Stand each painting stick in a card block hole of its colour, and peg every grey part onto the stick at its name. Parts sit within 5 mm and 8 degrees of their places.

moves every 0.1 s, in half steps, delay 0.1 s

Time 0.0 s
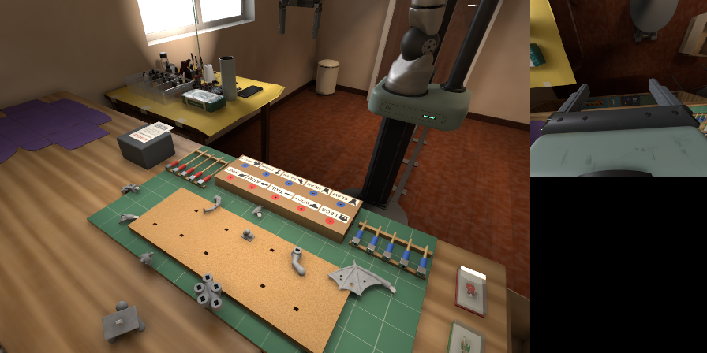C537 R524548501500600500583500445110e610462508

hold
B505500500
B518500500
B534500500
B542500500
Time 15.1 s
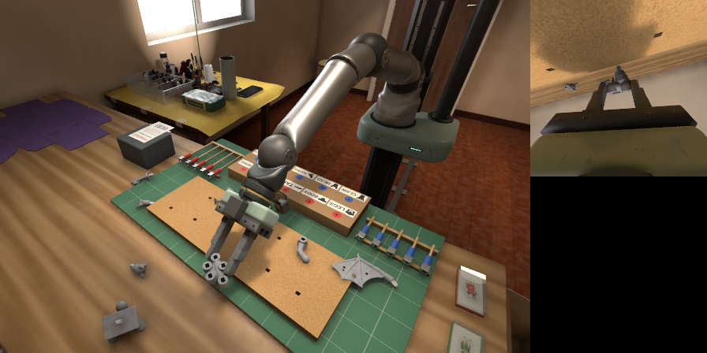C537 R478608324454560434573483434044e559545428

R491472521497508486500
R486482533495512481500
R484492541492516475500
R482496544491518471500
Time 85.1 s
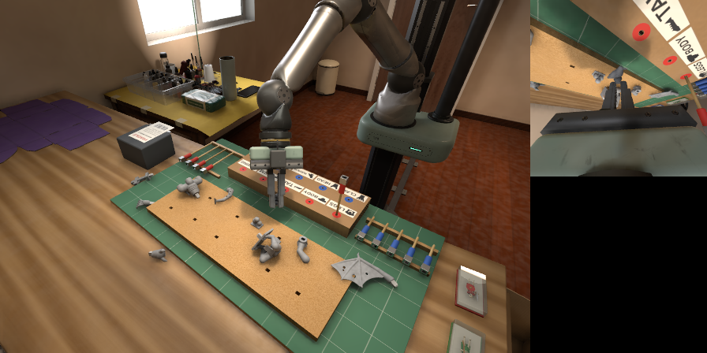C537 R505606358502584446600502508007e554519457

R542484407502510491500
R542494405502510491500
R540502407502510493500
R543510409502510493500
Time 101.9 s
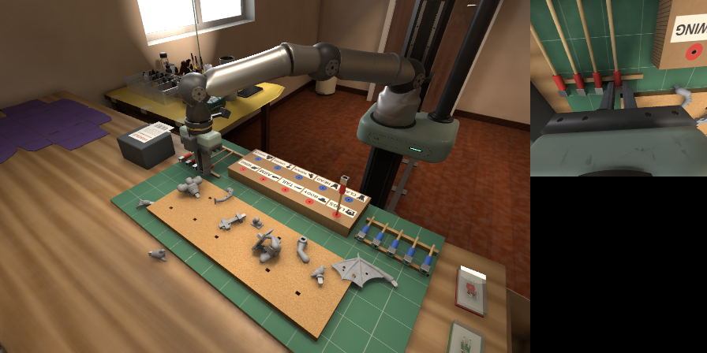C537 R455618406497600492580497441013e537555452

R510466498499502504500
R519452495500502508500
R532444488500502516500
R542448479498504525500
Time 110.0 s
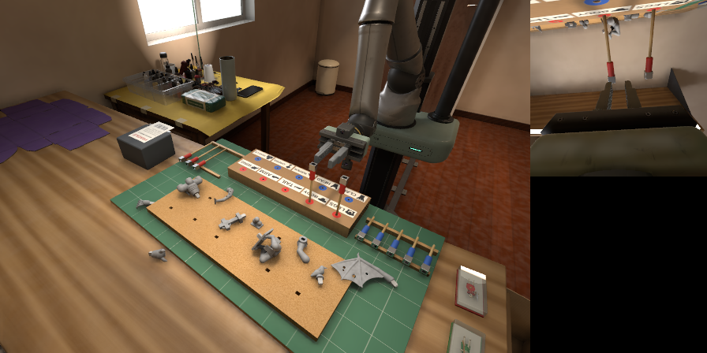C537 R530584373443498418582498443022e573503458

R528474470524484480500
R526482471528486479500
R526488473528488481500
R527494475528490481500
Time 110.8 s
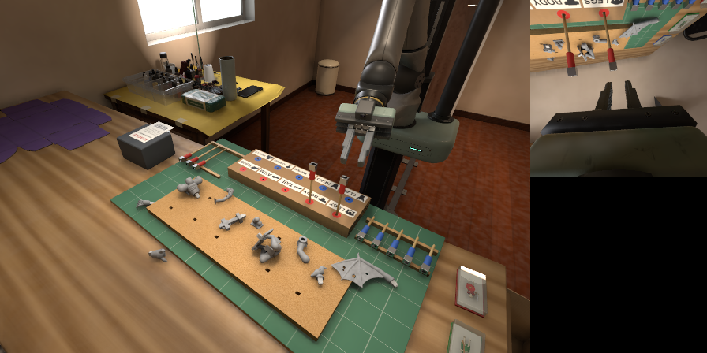C537 R541578361464545418589491456022e590491470

R524518481532496480500
R520522482530498480500
R522524482530498480500
R523526484531500482500
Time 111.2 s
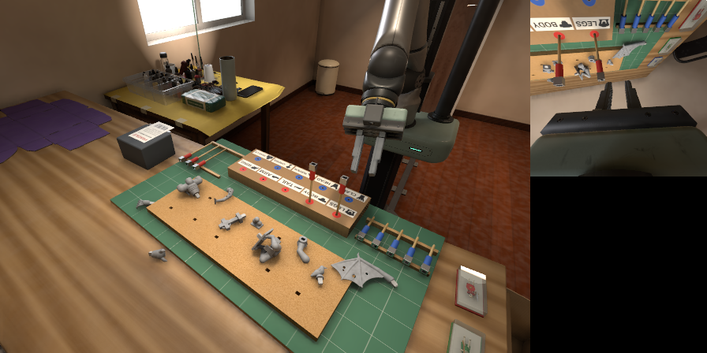C537 R546582357475568431589488455022e589492467

R523530486531500482500
R523532484531502482500
R519534485532504481500
R519536487533504483500
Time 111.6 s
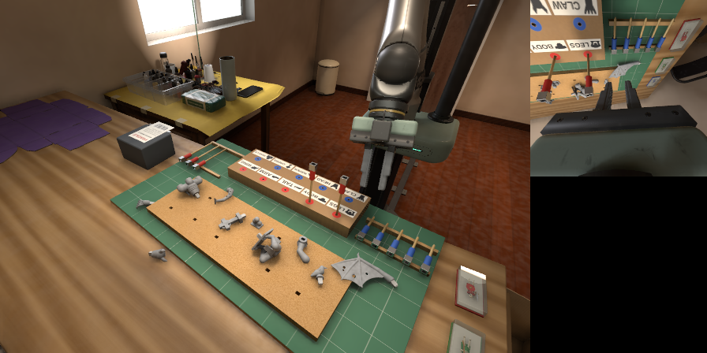C537 R551588353486585449586486452022e586496459

R518540489531504486500
R520542489532504488500
R519544487532506488500
R517548487532508490500
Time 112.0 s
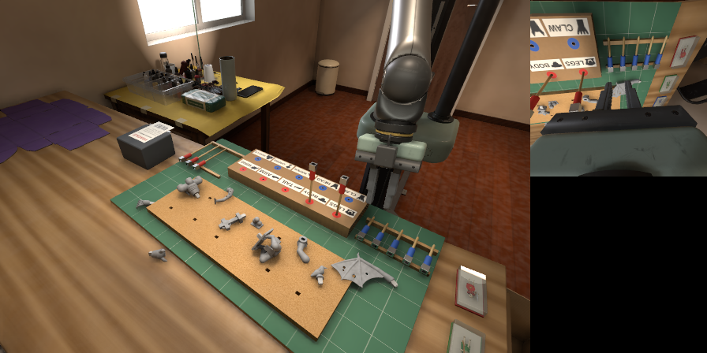C537 R555596350495596472583488446022e583504446

R516550492531508492500
R515550492525506494500
R509546494517504496500
R503532497510502498500
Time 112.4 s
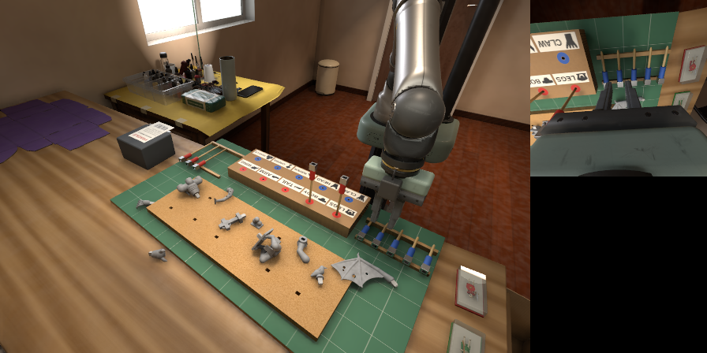C537 R559607348501600494579496439022e581516433

R502518500504502499500
R500508500
hold
hold
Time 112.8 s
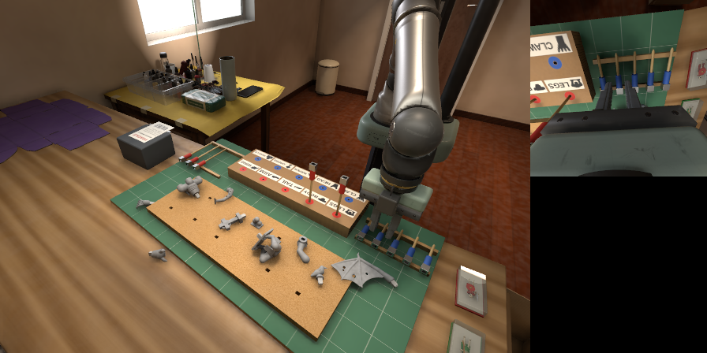C537 R559612348502600499578498438022e581520429

hold
R500508500500500502500
R500516500503500503500
R501526498
R501530498500500502500
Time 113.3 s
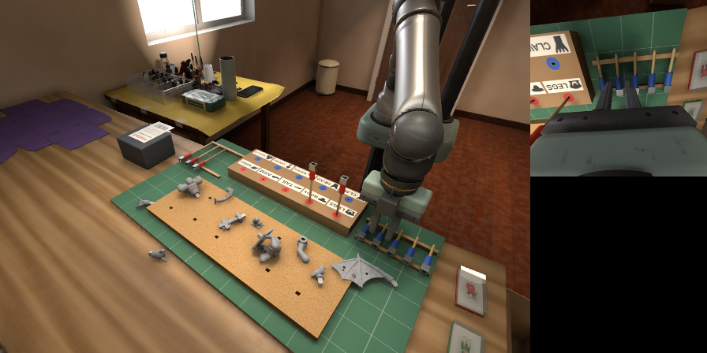C537 R559614348501600500579499438022e581521429

R500524500500500502500
R500512500
R498506500
hold
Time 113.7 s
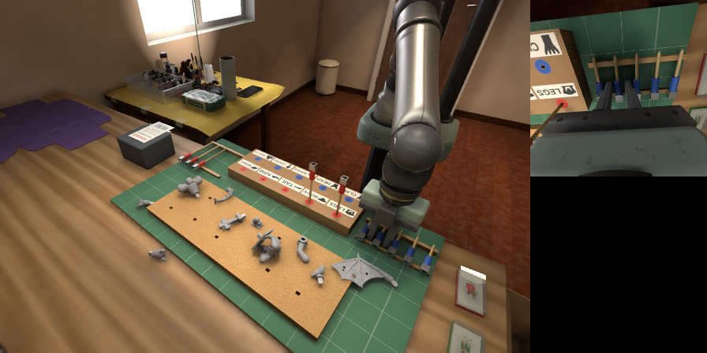C537 R560619347500600500579500438022e581523427

R500500500
R500500500500500500478
hold
R500500500
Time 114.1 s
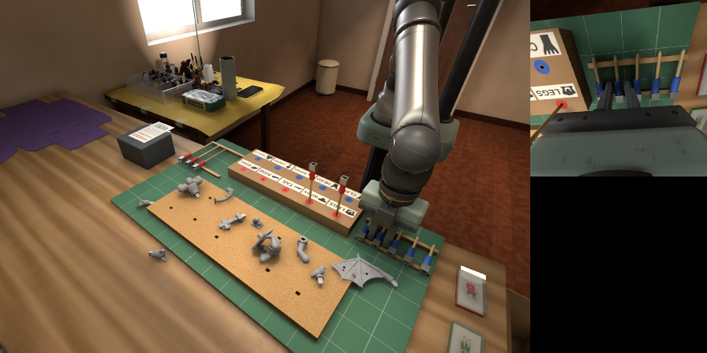C537 R559619347500600500579500438011e581523427

hold
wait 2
R500492500
R500484500
R500472500496500501500
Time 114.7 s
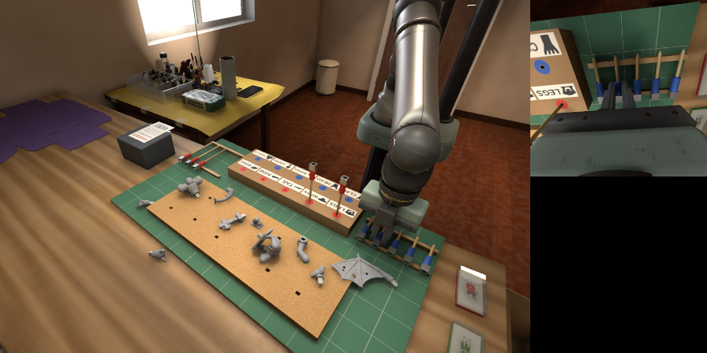C537 R559619347500600500579500438010e581523427

R499462502492498502500
R496458507484496504500
R494462510477496506500
R493468512469496508500
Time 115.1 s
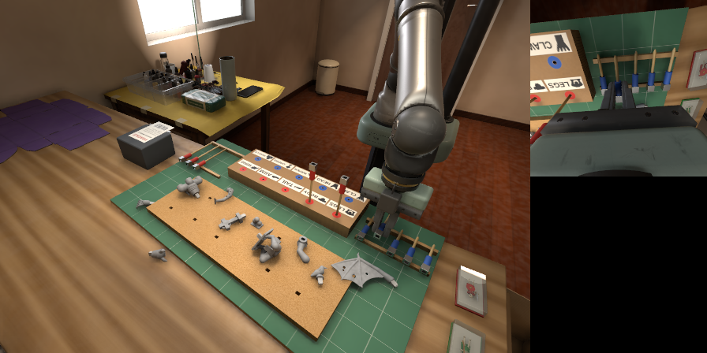C537 R559611348498600494579498439010e582516432

R493474512465496509500
R493478512465496509500
R493478512465496509500
R493478512466496511500
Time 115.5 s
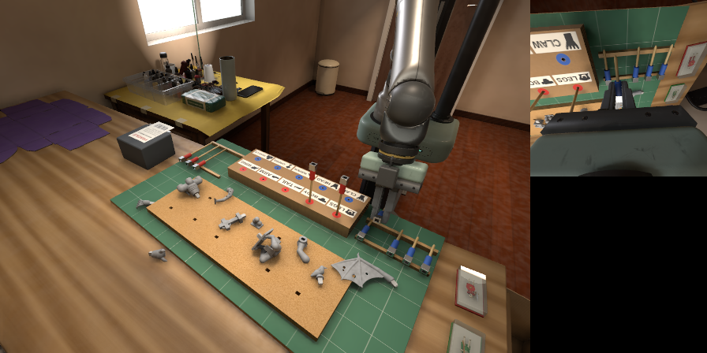C537 R557605351492595469582489444010e584505445

R491478515466498513500
R491480515466498513500
R491482515467498515500
R491482515467500515500
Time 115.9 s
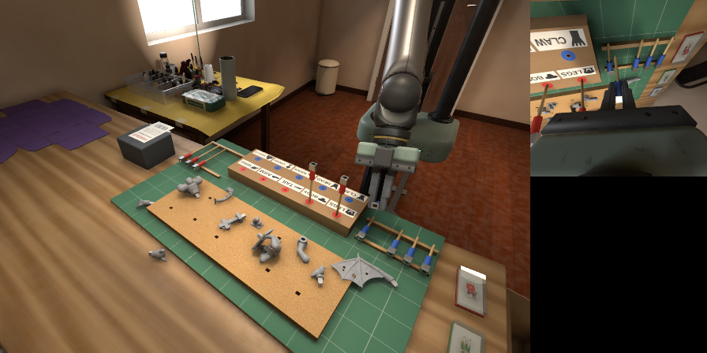C537 R556600354484582445584482449010e587498455

R491482515469500514500
R489482515469502514500
R490484517467504517500
R490486519468504519500
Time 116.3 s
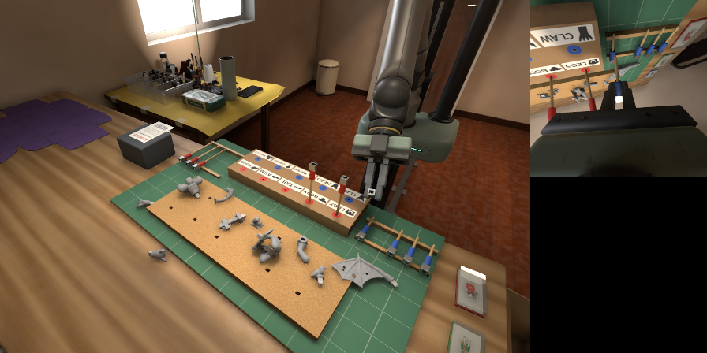C537 R554596357476564427586480454010e590494460

R490486519469506518500
R488488519470508520500
R488490519472510521500
R489492521475512523500
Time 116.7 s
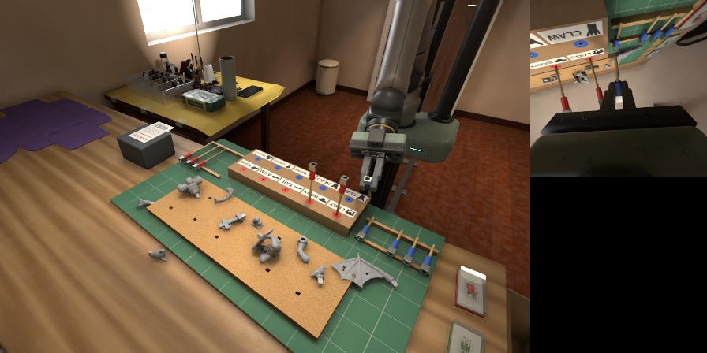C537 R552593362465541416587482454010e592494458

R489492521477514524500
R489494521480514526500
R487496522482516527500
R489500521484516527500
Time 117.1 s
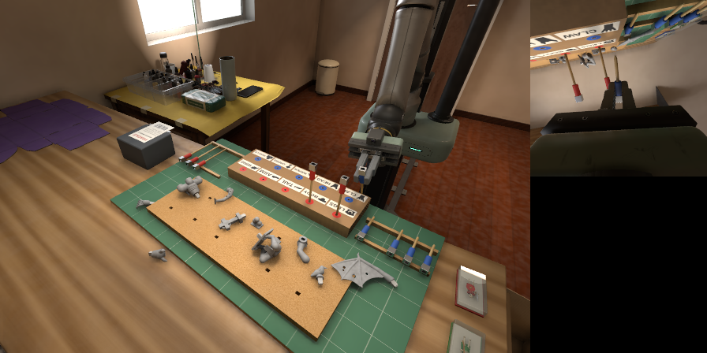C537 R549592367451519415585490448010e591498451

R490508519487516524500
R493516514492512517500
R498522509495506512500
R499520504
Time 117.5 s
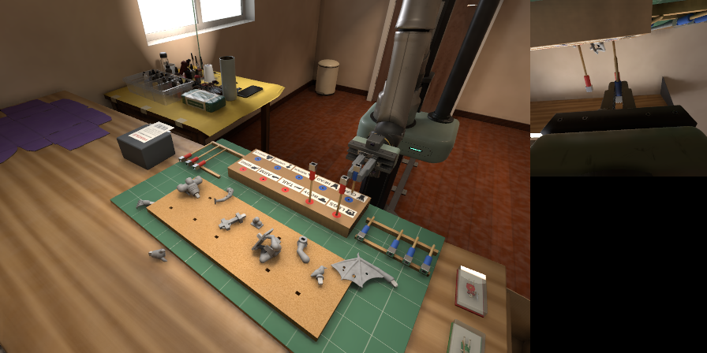C537 R547594371440502420580499440010e588505442

R500514500
R500506500
R500502498
hold
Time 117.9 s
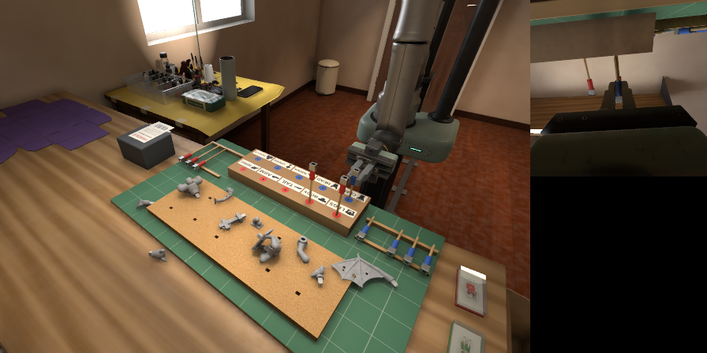C537 R547597371439500420580500439010e586509438

R500500500
hold
R500502498
R497504497
R498508499
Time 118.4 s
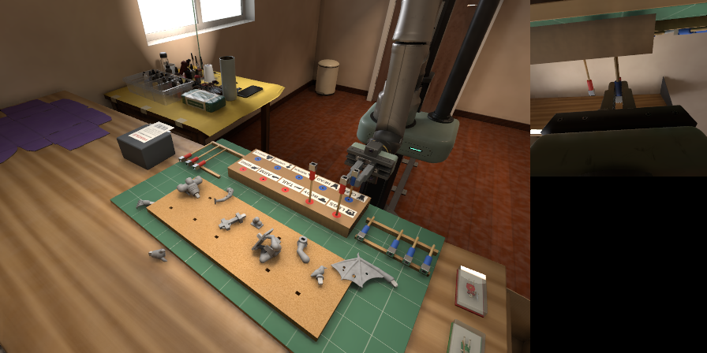C537 R547597371439500420580500439010e586509438

R500510500
R500512500500502500500
R500512500
R500512500
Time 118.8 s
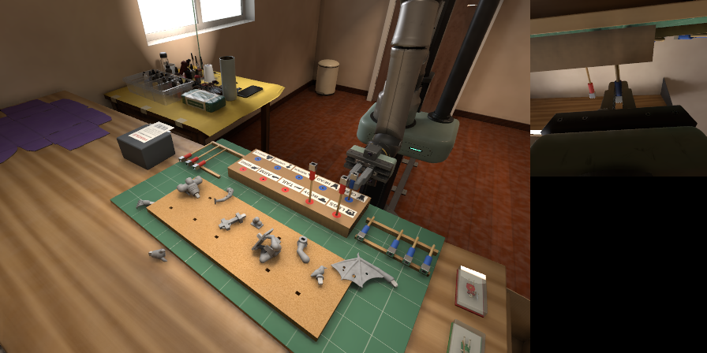C537 R547599371439500421579500439010e586511436

R500510500
R500510500
R500512500
R500512500
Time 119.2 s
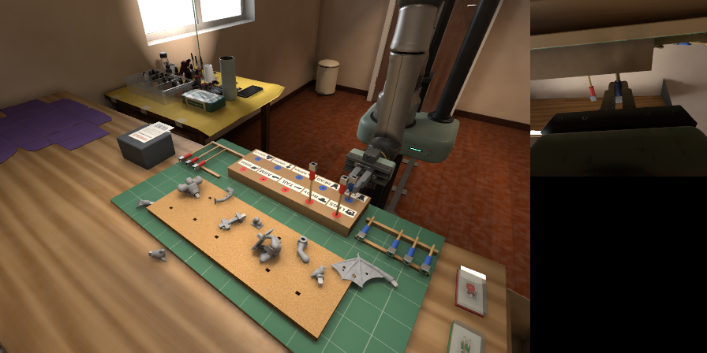C537 R547602371439500421579500439010e585513435

R500510500
R500510500
R500510500
R500508500
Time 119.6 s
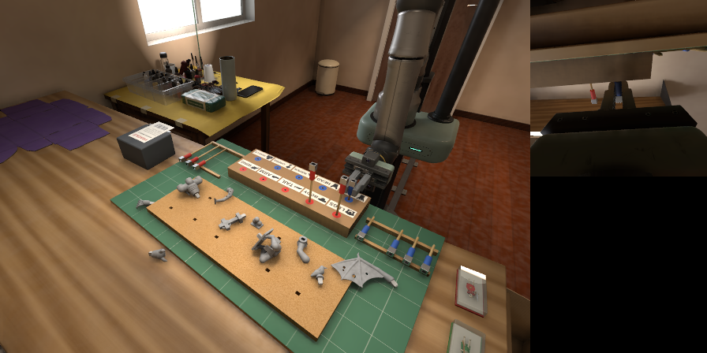C537 R547604371439500421579500439010e584515433

hold
hold
R500500500500500500514
hold
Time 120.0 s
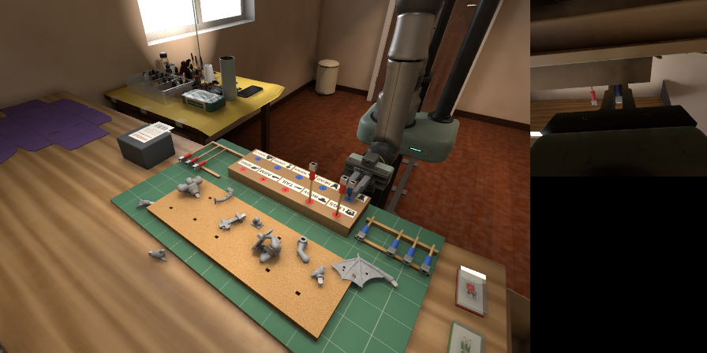C537 R547605371439500421579500439010e583516432

hold
hold
hold
R503500503
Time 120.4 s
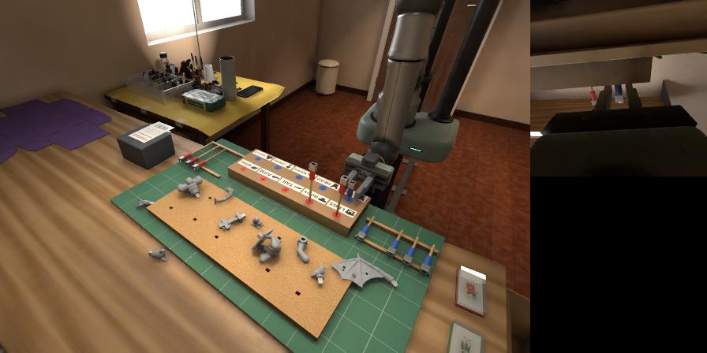C537 R547605371439500421579500439024e583516432

R506500507
R512500515
R519500524
R519500524
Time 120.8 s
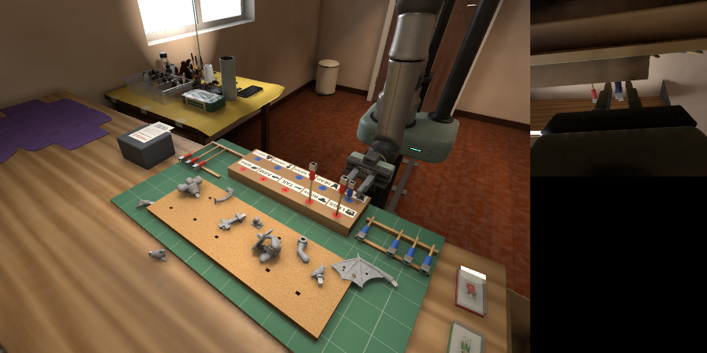C537 R549605374439500421579500439024e584515432

R515500517
R509500510
R503500503
hold
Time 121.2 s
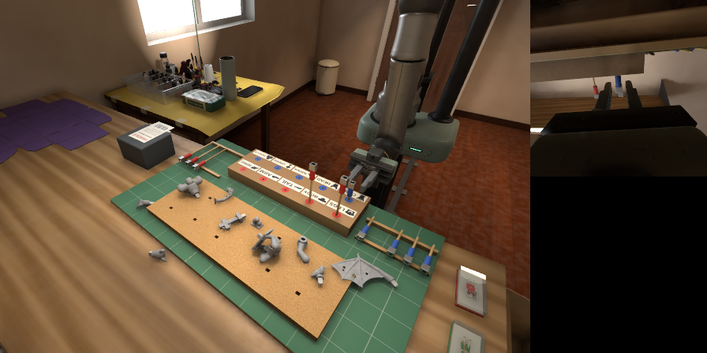C537 R551605377439500421579500439024e584515432

hold
R502496501503498495497
R507488502506496490500
R512480505511494485500
R516476504517490477500
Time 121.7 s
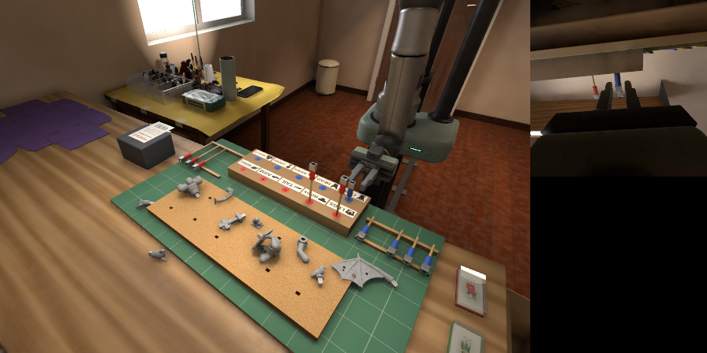C537 R552604377440504420580498440021e585512435

R517474504520488474500
R519476501520488474500
R516482496522490474500
R513484493524490473500
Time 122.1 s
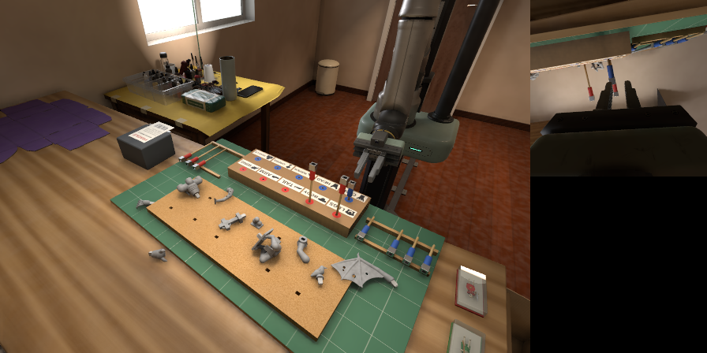C537 R556598378449525418584491446021e592497452

R512488491527492475500
R510492489528492479500
R509496485530492480500
R506498484532494480500
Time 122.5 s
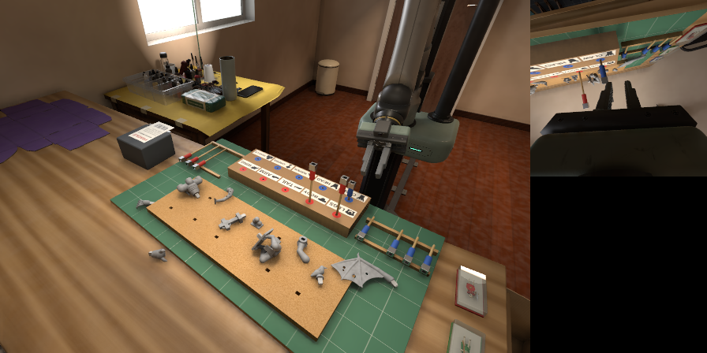C537 R558596375461548422585486449021e599490465

R504502484532496481500
R502506483533496483500
R501510479533496485500
R500512477533498485500
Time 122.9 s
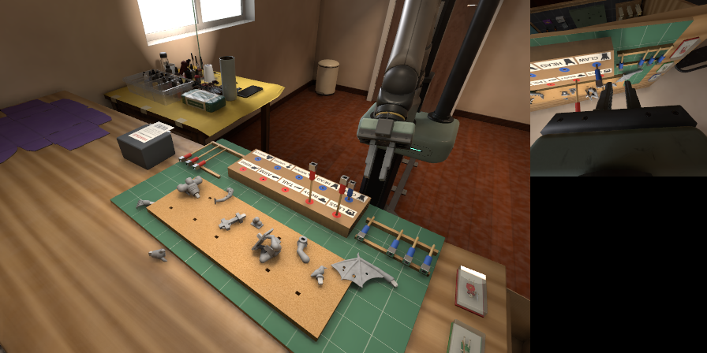C537 R559596372472571435585486449021e600489467

R500514475534498487500
R498514476534500489500
R497516474534502489500
R495518472535502491500
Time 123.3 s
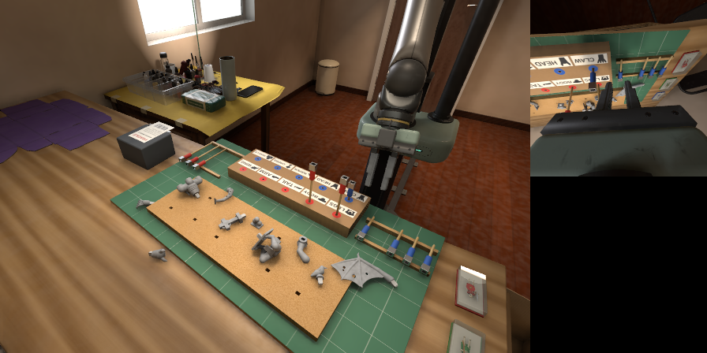C537 R559598366481587455584491447021e598492459

R490522469535504493500
R492524467534506497500
R489526466535508499500
R489528466533510502500
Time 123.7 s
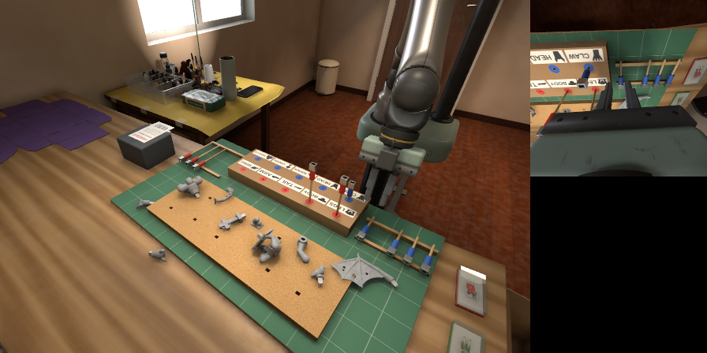C537 R557603360485597480582501443021e595501444

R488534470526510504500
R490534476517506504500
R493526487509504502500
R495516495
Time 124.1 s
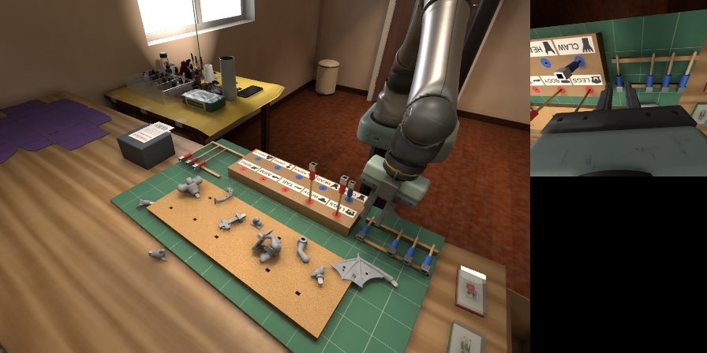C537 R555610353483599501578514439021e594514429

R498506500500500500500
hold
hold
hold
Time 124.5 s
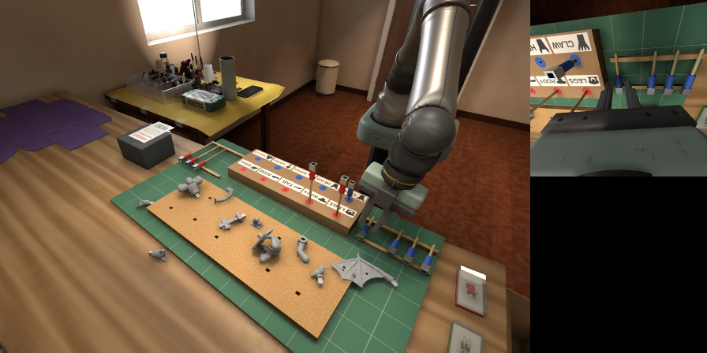C537 R554612352483598503578515439021e594516427

R498508500
R498516500500500502500
R496524499
R496526499
R496522501
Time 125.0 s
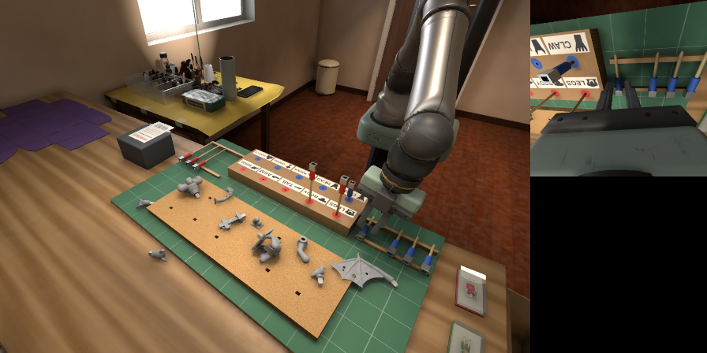C537 R554615352482598503578516439021e594517426

R498512500
hold
hold
R500500500
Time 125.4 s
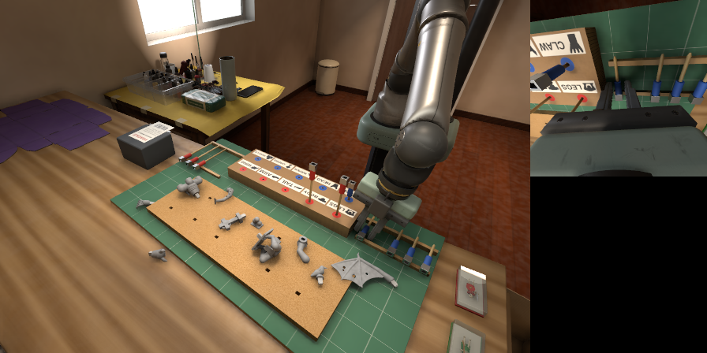C537 R553618352482598503578516439021e593518425

R500500500502500500478
hold
hold
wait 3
R500494500
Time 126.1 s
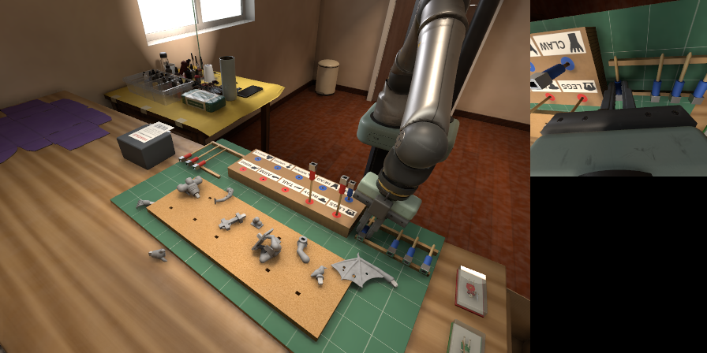C537 R553618352482598504578516439011e593518425

R500486500498500500500
R498468500496500501500
R499452502492500502500
R497440505484498502500
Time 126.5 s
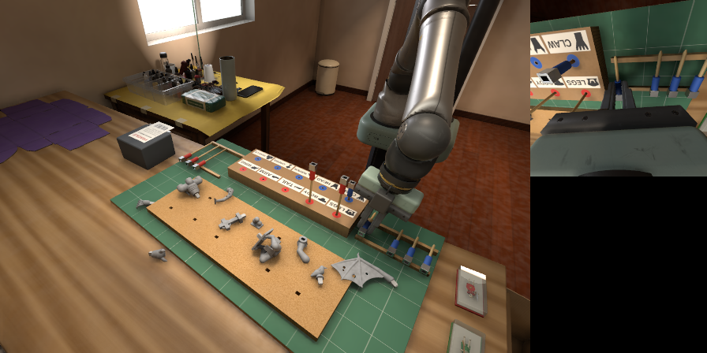C537 R553613353481598501578516439011e594517427

R494432508476498504500
R490430509470498505500
R490436509467498506500
R490442511467500506500
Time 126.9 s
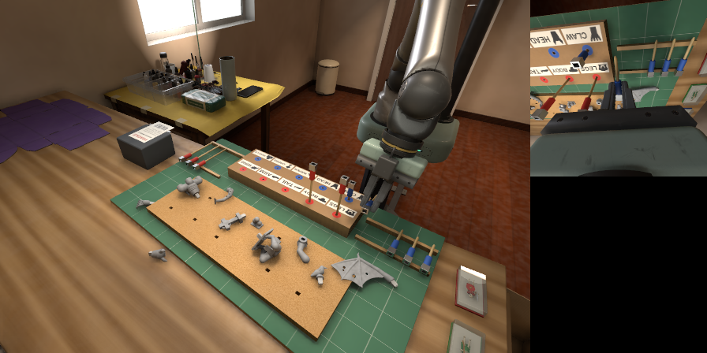C537 R551599354478596482578507438011e596505438

R491444513467500506500
R489448513465500509500
R489452513465500509500
R488456511465500509500
